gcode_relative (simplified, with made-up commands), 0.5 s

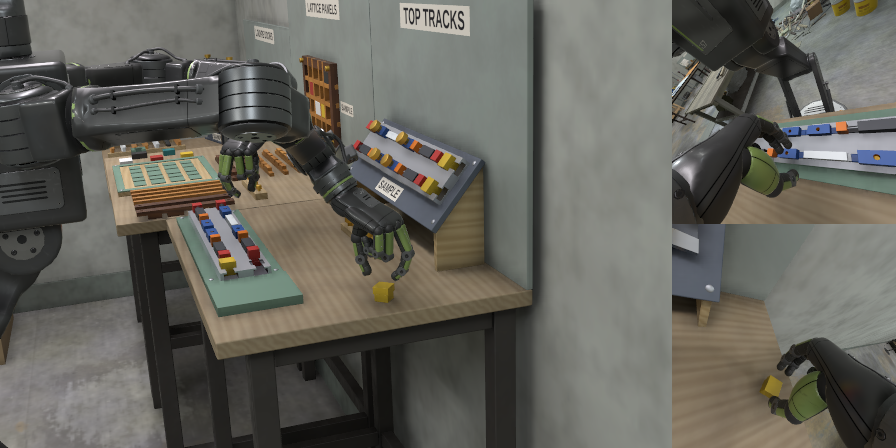R 540 -202 52, 1 -2 -100, 72 -69 2, 38, tips 15 20 124, 24 74 125, 6 73 125, -10 40 66, -22 39 59. L 403 219 113, 0 0 -100, 86 51 0, 30, tips 15 -24 124, 24 -69 125, 6 -70 125, -10 -40 66, -21 -39 60. Base. Camera 102 -1449 516, 27 92 -28, 95 -30 -6

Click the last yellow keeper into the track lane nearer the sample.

T1 G91 G1 X-0.2 Y-2.2 Z-0.1 A0.0 B0.0 C0.0 S38.6
T2 G91 G1 X0.1 Y-1.9 Z0.1
